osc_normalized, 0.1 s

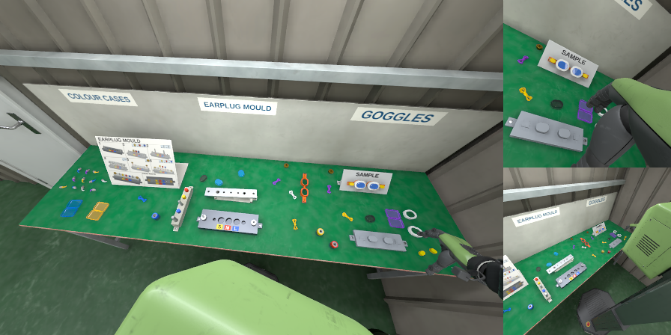R 424 -459 231, 0 0 -100, 100 0 0, 96, tips 15 -12 123, 23 106 124, 6 106 125, -10 39 71. Base. Camera 117 28 833, 54 23 -81, 39 -92 0

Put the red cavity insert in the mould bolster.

[-0.008, 0.003, -0.004, 0.004, -0.006, 0.000, -1.00, 0.001, 0.030, 0.003, 0.000, -0.038, 0.003, 0.004, -0.031, 0.000, 0.001, 0.004, -0.006, 0.000, 0.000, 0.000]
